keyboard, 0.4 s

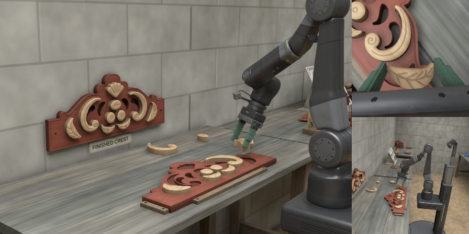R 234 448 1665, -41 90 -12, -29 -1 96, 83. Base. Camera 533, 0 21 98, 100 -1 0

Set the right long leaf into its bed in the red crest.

> d16 f9 s27 q9 x10
